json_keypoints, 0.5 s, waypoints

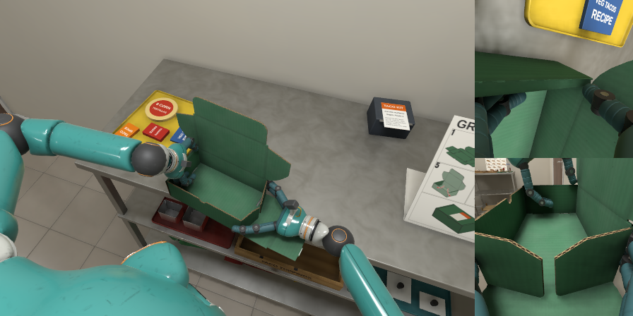R 433 -53 905, 20 97 -14, 98 -19 4, 126, tips 0 -85 140, 12 77 145, -12 75 146. L 487 148 928, 62 -4 -78, 78 7 62, 61, tips 0 40 145, 12 -37 147, -12 -39 147. Base. Camera 25 -158 1633, 58 21 -79, 34 -94 0
{"right": {"points": [409.0, -169.0, 922.1, 360.9, -38.6, 901.9, 504.2, -66.6, 908.1], "thumb": [0.0, -85.3, 139.5], "index": [11.5, 76.8, 144.8], "middle": [-11.5, 74.9, 145.8]}, "left": {"points": [412.3, 152.1, 1021.7, 518.3, 150.8, 952.5, 454.8, 145.0, 902.6], "thumb": [0.0, 40.1, 145.3], "index": [11.5, -37.2, 146.7], "middle": [-11.5, -38.6, 146.5]}, "base": [0.0, 0.0, 0.000]}

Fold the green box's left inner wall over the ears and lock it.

{"right": {"points": [408.8, -170.8, 921.2, 361.6, -40.1, 901.0, 504.6, -69.1, 906.7], "thumb": [0.0, -72.6, 145.0], "index": [11.5, 73.8, 145.8], "middle": [-11.5, 61.8, 149.8]}, "left": {"points": [422.6, 152.9, 1012.0, 523.7, 154.0, 935.2, 455.1, 147.7, 889.4], "thumb": [0.0, 40.8, 145.3], "index": [11.5, -40.9, 146.6], "middle": [-11.5, -39.2, 146.5]}, "base": [0.0, -0.1, 0.000]}
